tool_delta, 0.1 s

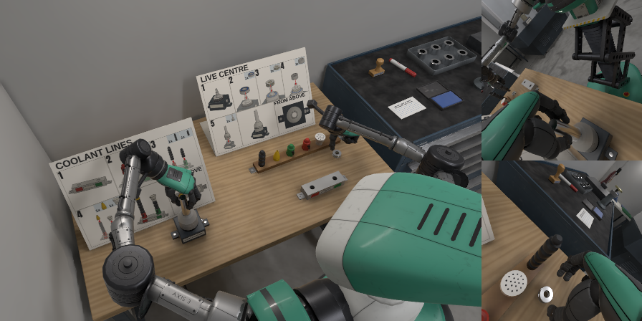R 342 1006 887, 0 100 -1, 82 0 57, 49, tips 15 15 125, 24 78 125, 6 79 125, -10 41 66, -21 39 60. L -173 916 581, -1 100 -1, -100 -1 10, 15, tips 14 -31 125, 24 -61 125, 6 -61 125, -10 -40 66, -21 -39 60. Base. Camera 1932, -1 78 63, 100 1 0

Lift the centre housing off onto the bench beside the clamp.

R500500500500500500499t500500500i500500500m500500500r500500500l501500500 L500500500500500475485t504468487i498515494m499514493r500500498l500500498 B500500500
